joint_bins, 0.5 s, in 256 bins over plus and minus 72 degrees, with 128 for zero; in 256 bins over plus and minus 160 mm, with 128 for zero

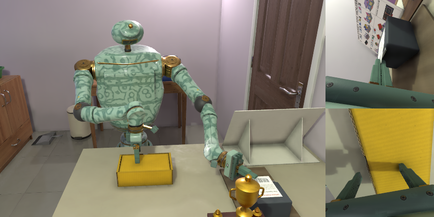R joints 72 2 -66 74 101 -127 22, 520 14 863, 2 0 -100, 100 -8 1, 89. L joints 68 29 -81 40 -19 -55 47, 761 450 867, 85 52 -6, -6 -3 -100, 0. Torso joints 282. Base. Camera 1552 5 1490, -92 11 -37, 13 99 -2

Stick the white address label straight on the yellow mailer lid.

128 128 128 128 128 128 128 205 133 138 132 149 141 121 112 1 128 128 128 128
